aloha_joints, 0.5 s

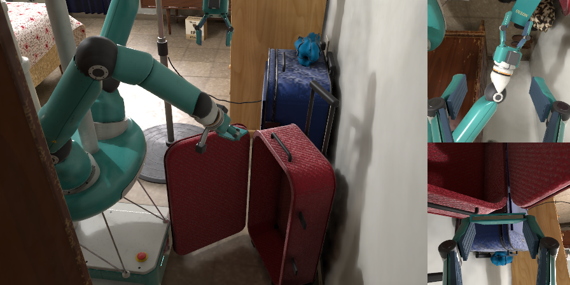R joints -17 32 111 38 20 -86, 514 35 736, 27 60 -75, -91 41 0, 59. L joints -9 14 72 12 91 -81, 456 139 986, 0 -53 -85, 100 -1 1, 76. Torso joints 299. Camera 615 -963 1420, -12 80 -58, 99 14 -1
[-0.161, 0.252, 1.263, 0.208, 1.591, -1.416, 0.79, -0.298, 0.563, 1.938, 0.668, 0.344, -1.498, 0.61, 0.299]

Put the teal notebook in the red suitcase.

[-0.161, 0.255, 1.260, 0.207, 1.595, -1.415, 0.80, -0.360, 0.853, 1.922, 0.395, -0.089, -1.066, 0.48, 0.299]
